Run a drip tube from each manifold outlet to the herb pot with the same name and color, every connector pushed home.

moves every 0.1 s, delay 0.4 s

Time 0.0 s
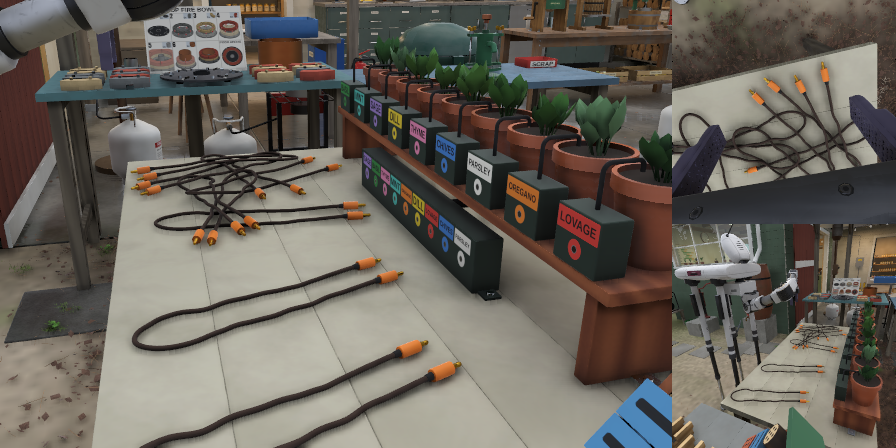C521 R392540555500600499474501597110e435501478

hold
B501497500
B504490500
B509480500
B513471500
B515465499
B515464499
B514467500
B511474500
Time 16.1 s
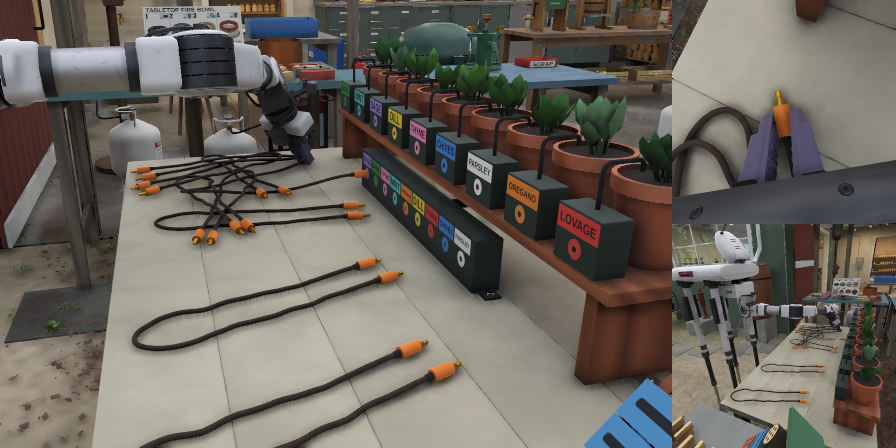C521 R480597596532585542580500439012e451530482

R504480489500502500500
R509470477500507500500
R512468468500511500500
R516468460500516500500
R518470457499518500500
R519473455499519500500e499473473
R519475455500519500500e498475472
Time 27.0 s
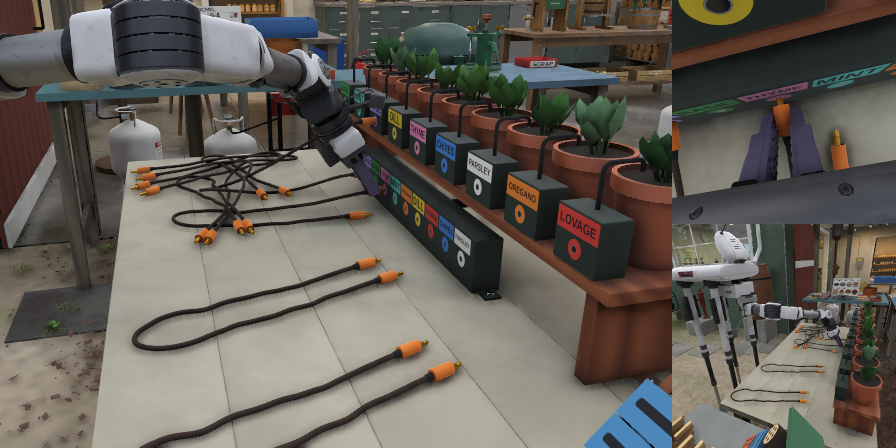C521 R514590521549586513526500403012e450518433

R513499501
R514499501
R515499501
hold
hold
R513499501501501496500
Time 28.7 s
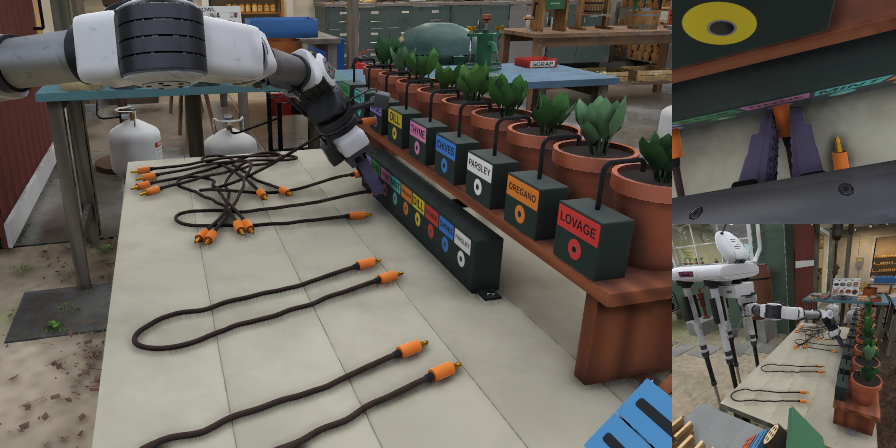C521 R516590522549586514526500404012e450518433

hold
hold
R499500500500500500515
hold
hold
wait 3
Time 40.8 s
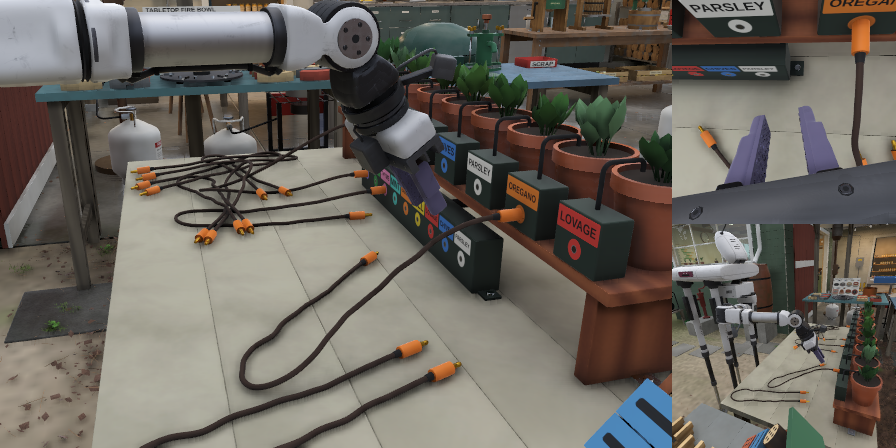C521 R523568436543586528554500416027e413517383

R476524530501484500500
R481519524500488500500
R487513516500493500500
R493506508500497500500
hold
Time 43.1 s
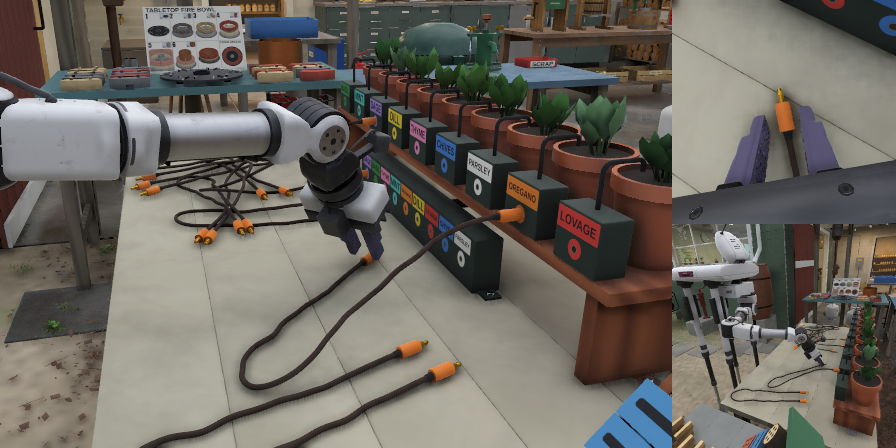C521 R509595463528585544584500446027e419534385

hold
hold
hold
hold
hold
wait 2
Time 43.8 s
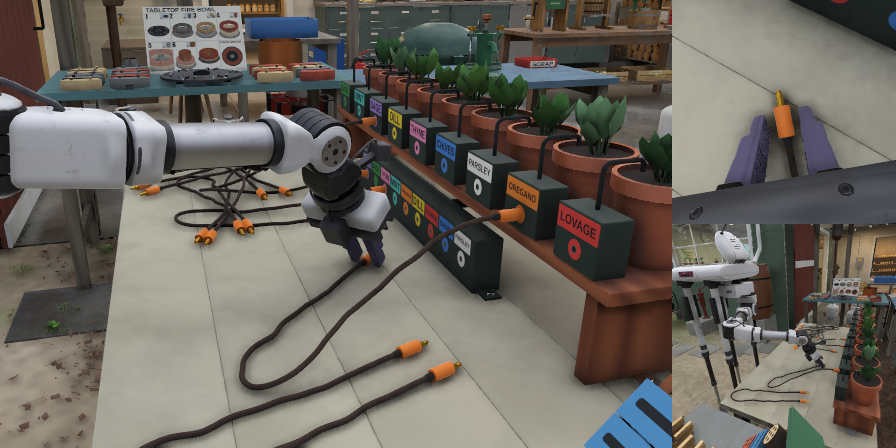C521 R509597464529585544584500446027e419535385

R500490503500501500500
R501480508500503500500
R503474515500508500500
R505476521500514500500
R506480525501518500500
R506485527501519499500
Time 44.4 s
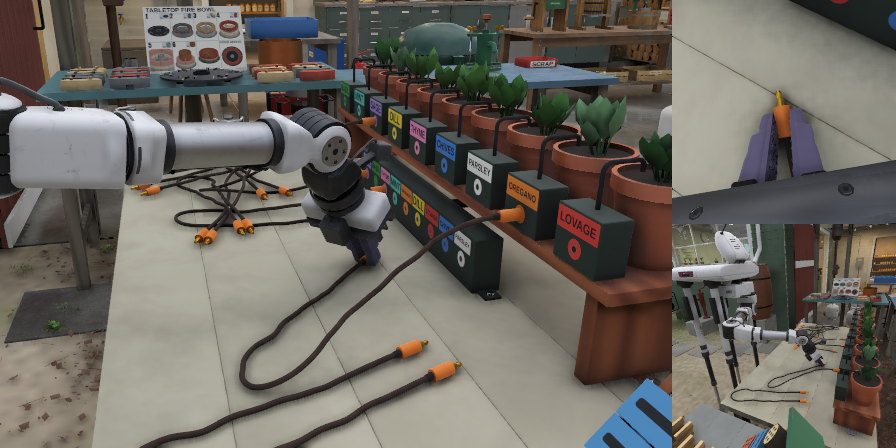C521 R509595464529585544583500445012e419532385

R506490528501519499500
R506494529500519500500
R507499530500520500500
R507502530500520500500
R506508528501519500500
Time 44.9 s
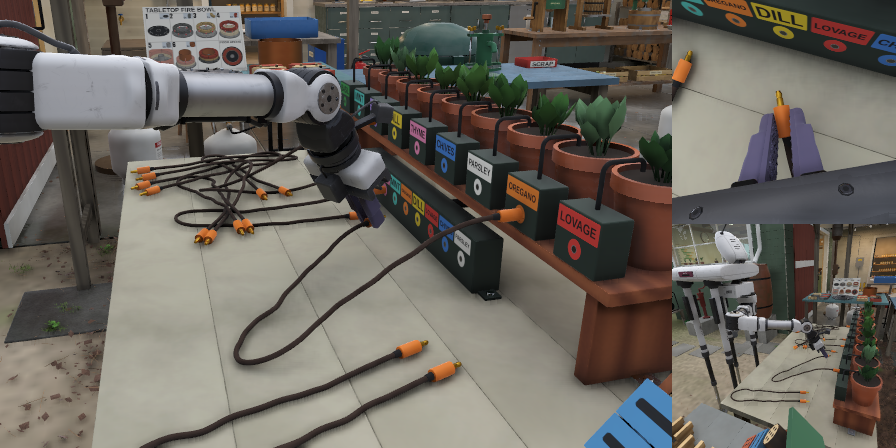C521 R512585475540585535566500425012e426520392

R506512526501518500500
R505514521500515499500
R503513515500511499500
R502508507
hold
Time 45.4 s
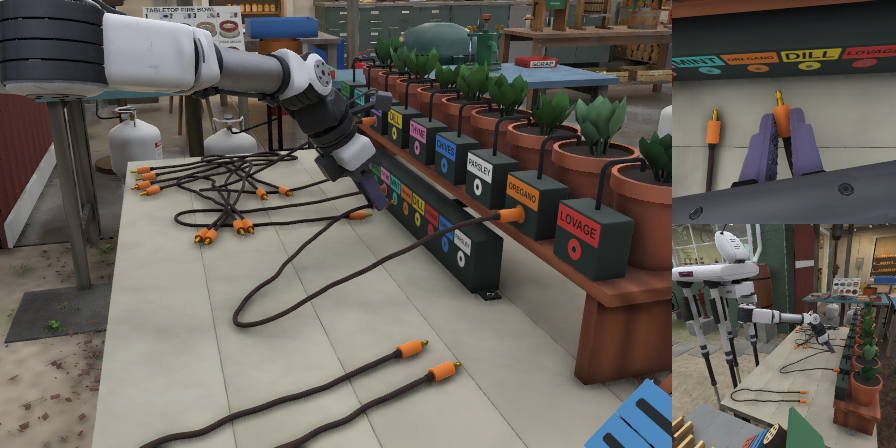C521 R515586490549585520538500408012e437517405

hold
R499500500500500501500
hold
hold
hold
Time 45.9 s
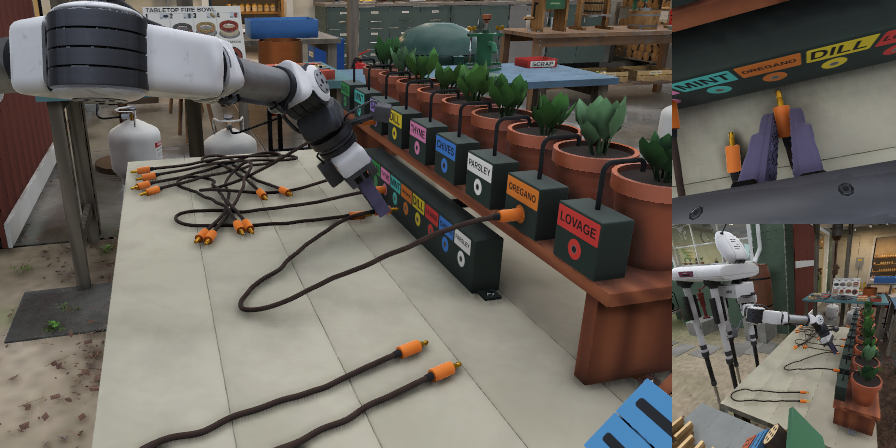C521 R516590495552584514526500403012e441519410

R504500501500501500500
R508500502
R510501503
R510500502
R510500502
R511499502
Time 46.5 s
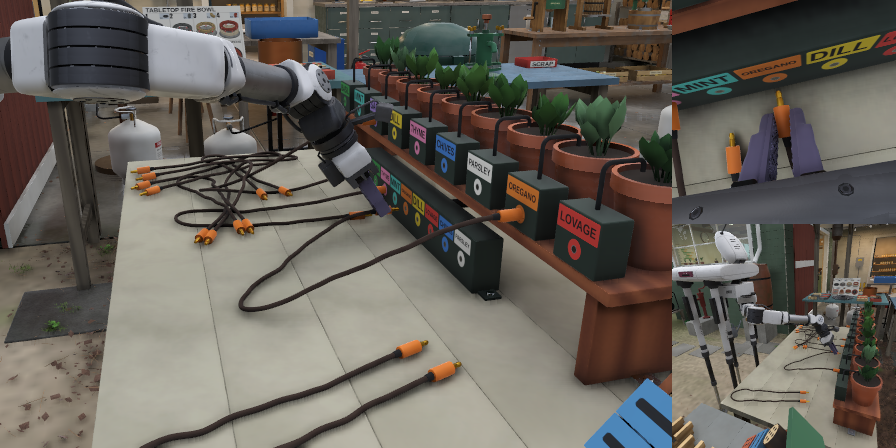C521 R517590496552584514525500403012e441519411

R511499502
R513499502
R513499502
R514499502
R512499501
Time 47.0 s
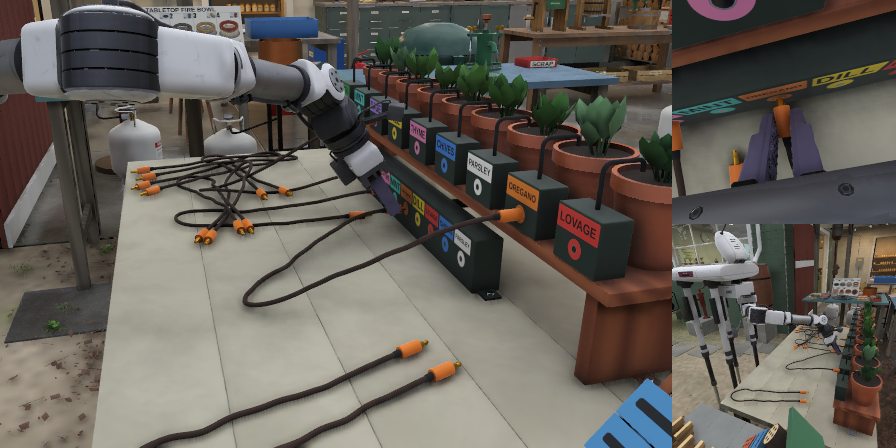C521 R521590497551585514526500403012e443520414

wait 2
R506499500500500498500
R502500499500500499500
R499500499
R498500499500500500500
hold
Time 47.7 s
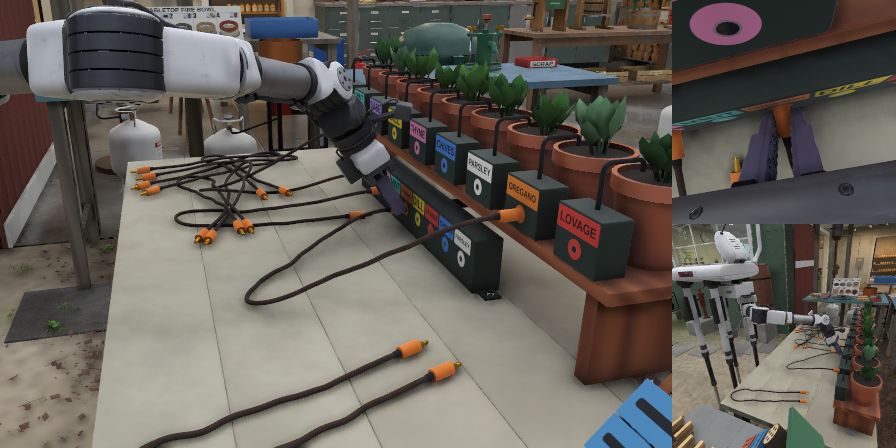C521 R523590497550586513526500403012e444520416

R498500499
hold
hold
R500500500500500500500
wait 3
R499500500500500500515
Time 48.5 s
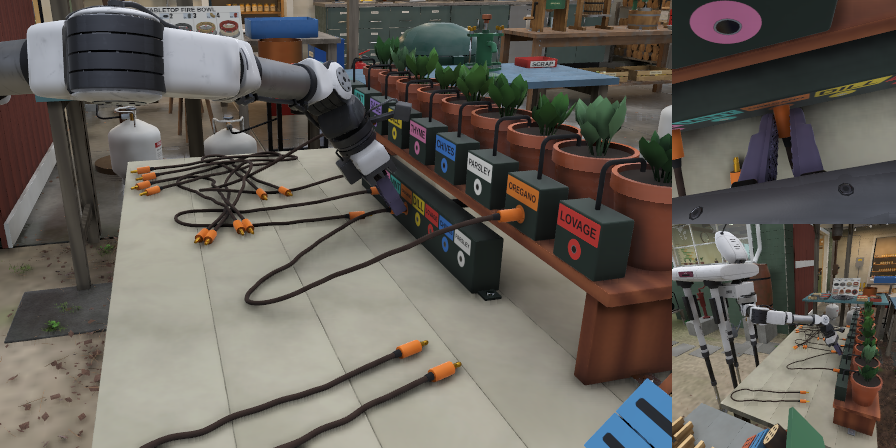C521 R523590497550586514526500404012e443520415

hold
hold
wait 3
R498496499
R490487497500501501500
R481480496
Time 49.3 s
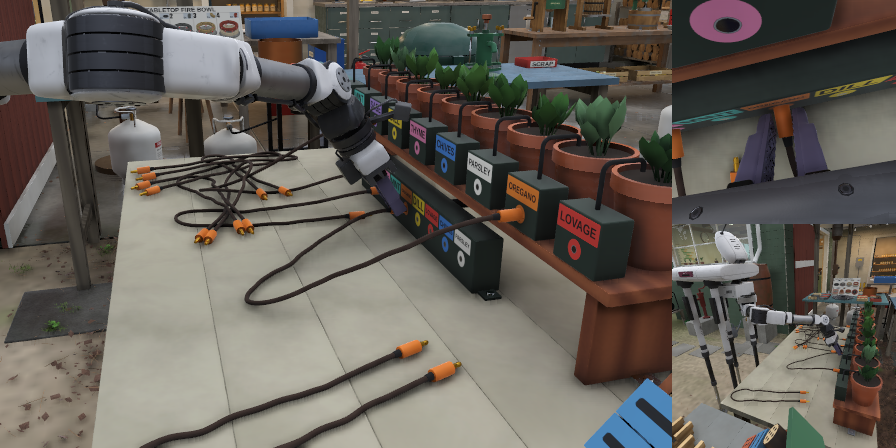C521 R523590497550585514526500404024e443520415

R472482499
R466491506499502501500
R461501519499505503500
R463505528499506504500
R471504528499506503500
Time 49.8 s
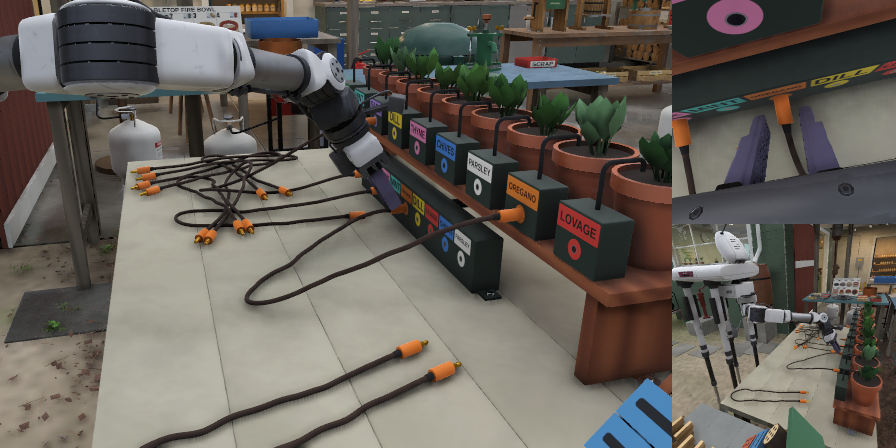C521 R519586496550586513525500403027e442517413

R482502521500504502500
R492501511
hold
R500500501
hold
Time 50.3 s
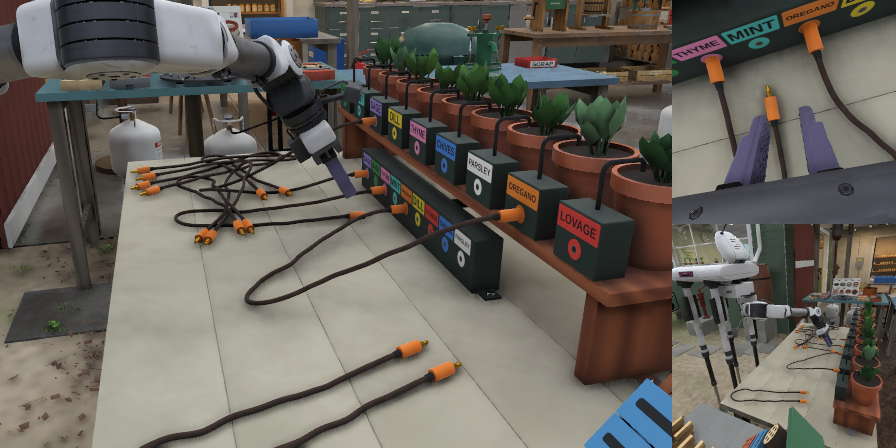C521 R501584506547588508517500402027e443513417

hold
R506507500500499499500
R512517501500499497500
R515523502500499496500
R514523501501499496500
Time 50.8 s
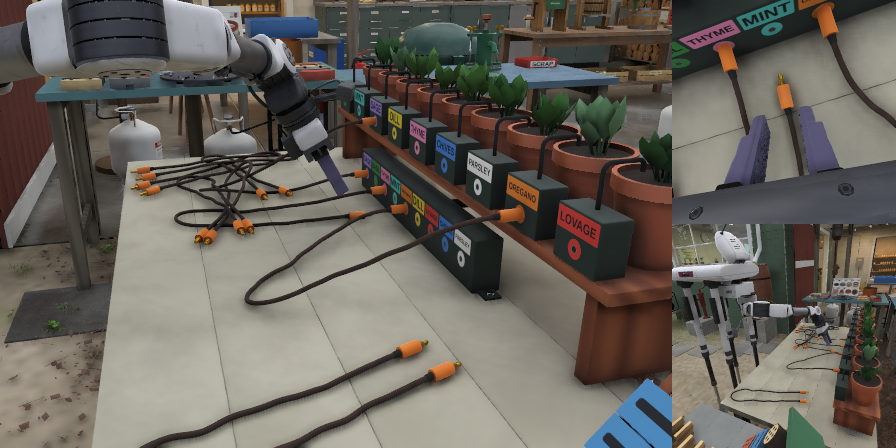C521 R500585507547588508517500401027e444513418

R510519501501499497500
R506517500
R503511501
hold
R500500500
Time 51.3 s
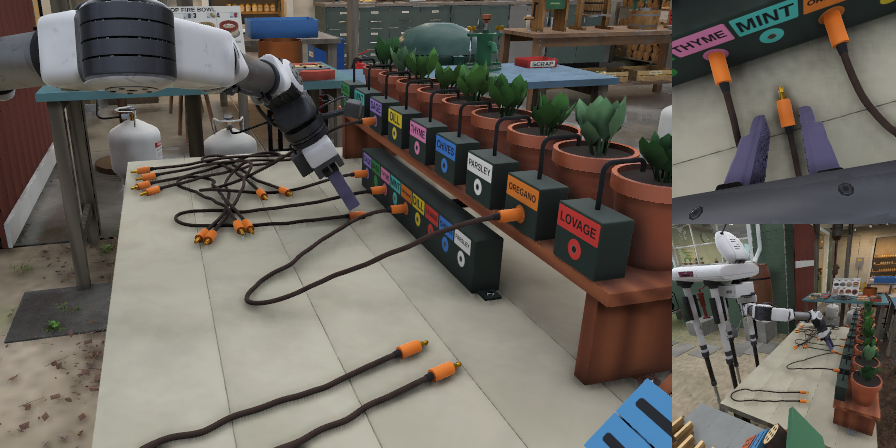C521 R505593508551586510519500402027e446520419

R500500500500500500473
hold
hold
hold
hold
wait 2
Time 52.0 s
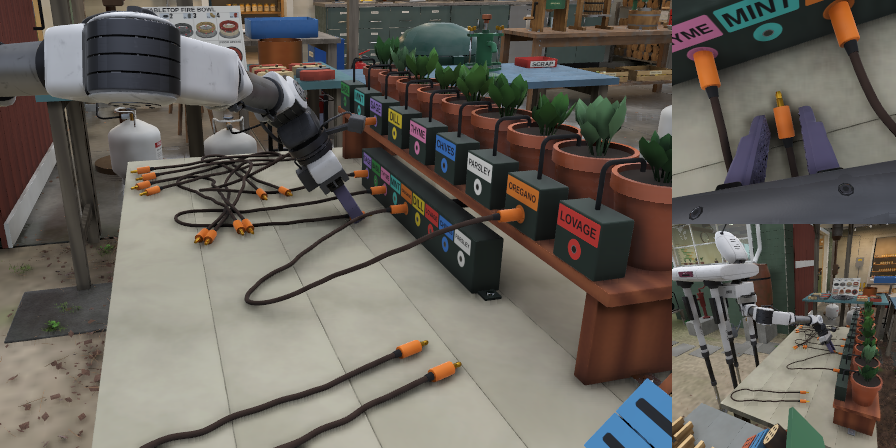C521 R506597508551585510519500402027e446521420

hold
R500490500
R500478499
R503466496500499500500
R507459492500497500500e491475491
R512456485500497499500
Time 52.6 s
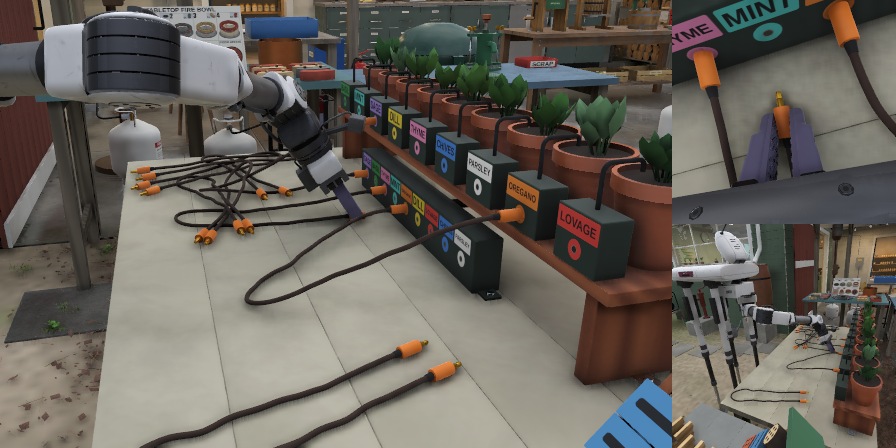C521 R506597508551585510519500402012e446521420

R516456480500497499500
R520461478500497500500
R523466480500497500500
R521475485
R517483490500498499500
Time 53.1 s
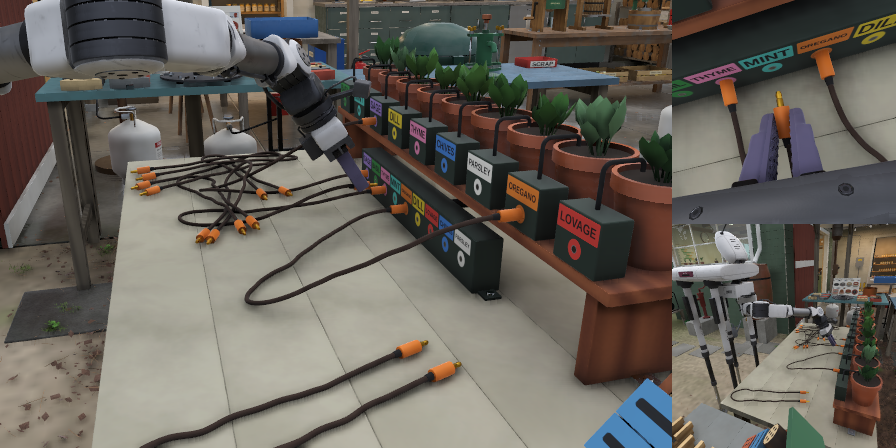C521 R510579504552585511522500402012e441510415

R510491495
hold
hold
hold
hold
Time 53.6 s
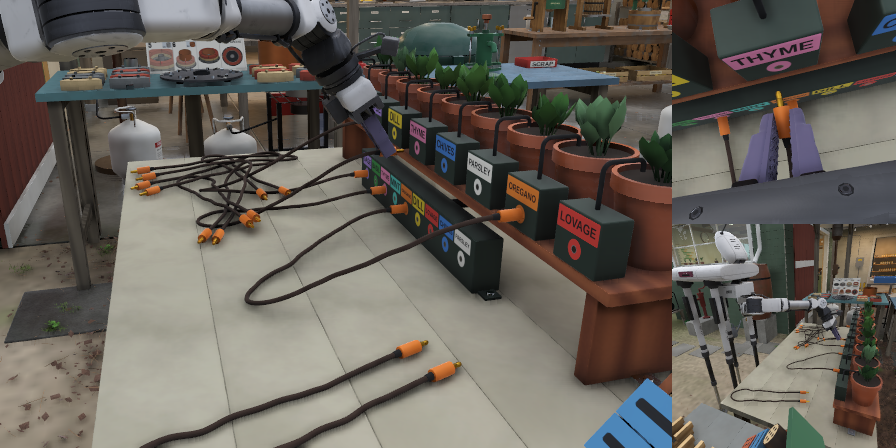C521 R519565496552585514526500403012e439507412

hold
hold
R500501499
hold
hold
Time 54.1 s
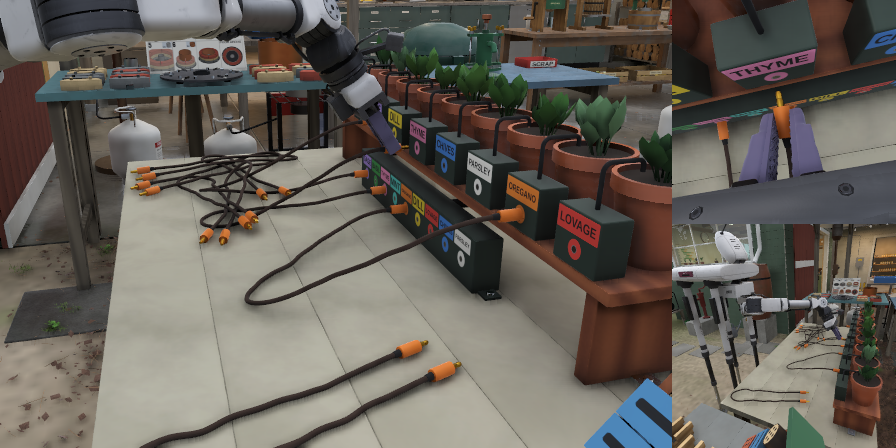C521 R520565496552584514526500403012e439507412

hold
R503500502500500502500
R507501503
R510501503500501502500
R510501502
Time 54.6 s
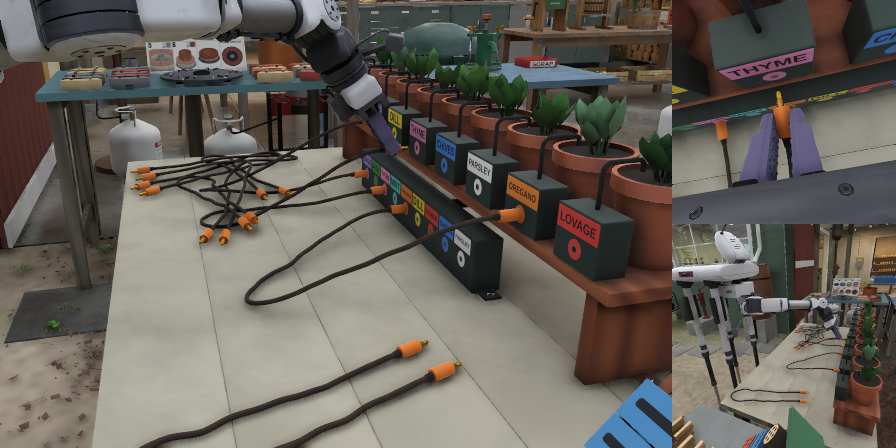C521 R520565496552585514526500403012e439507412

R510499502
R511499502
R512500503
R512499502
R513499503
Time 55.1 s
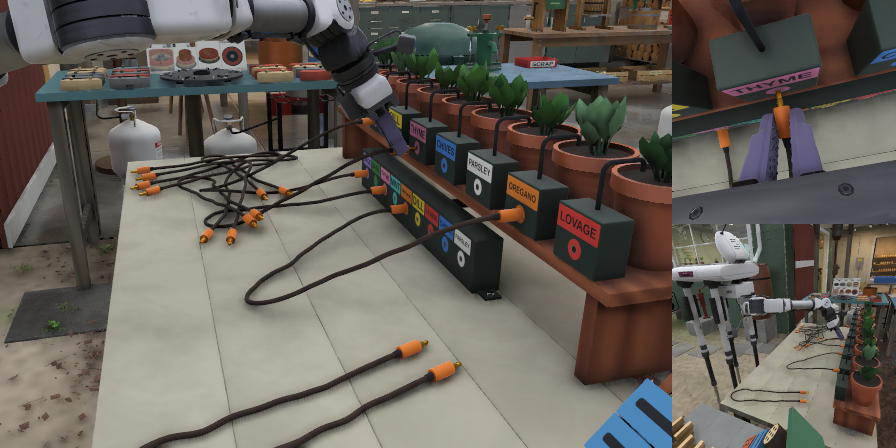C521 R524565497549586513525500403012e441508416

R513500502
R511500502
hold
hold
R505500501500500498500
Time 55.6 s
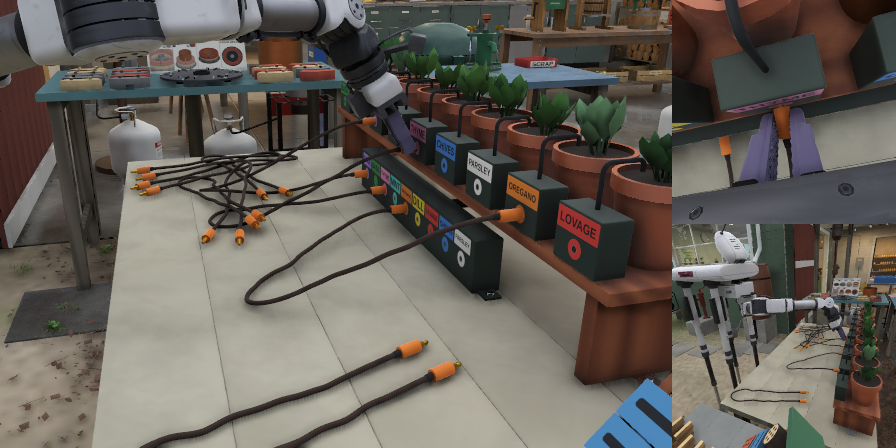C521 R527565498548587513525500403012e443509419

R501500500500500499500
R499500500
R498501499500500500500
hold
hold
R500500500500500500500
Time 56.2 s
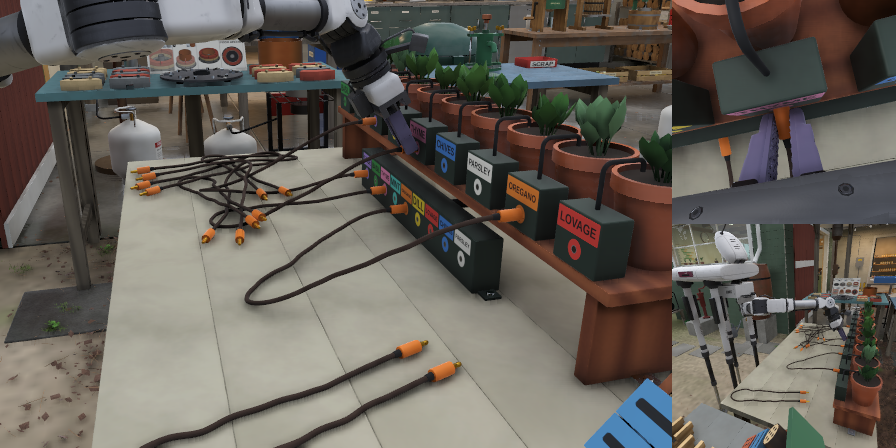C521 R527565498547587512525500403012e443509419

hold
hold
hold
R499500500500500500515
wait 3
R500499500
R495492498
R488483495500500501500
